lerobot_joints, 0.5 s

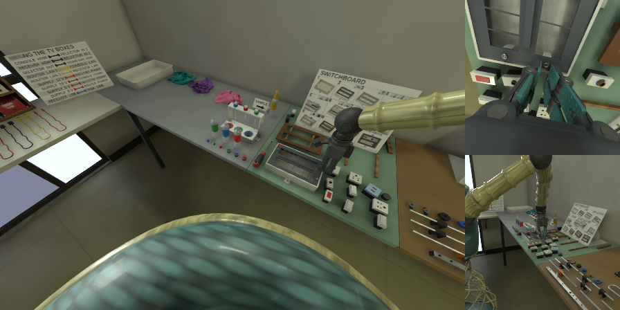R joints 134 37 31 122 -72 -58 170, 609 -241 57, -4 -13 -99, 94 -33 0, 16. Torso joints 578. Base. Camera 122 23 601, 60 20 -77, 31 -95 0
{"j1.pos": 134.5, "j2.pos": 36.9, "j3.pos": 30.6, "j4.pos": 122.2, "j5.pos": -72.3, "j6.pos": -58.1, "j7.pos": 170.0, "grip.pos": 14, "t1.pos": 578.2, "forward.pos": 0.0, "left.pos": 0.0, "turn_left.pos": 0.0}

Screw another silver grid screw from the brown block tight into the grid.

{"j1.pos": 133.4, "j2.pos": 38.8, "j3.pos": 32.7, "j4.pos": 123.0, "j5.pos": -77.9, "j6.pos": -59.0, "j7.pos": 145.4, "grip.pos": 13, "t1.pos": 578.9, "forward.pos": 0.0, "left.pos": 0.0, "turn_left.pos": 0.0}
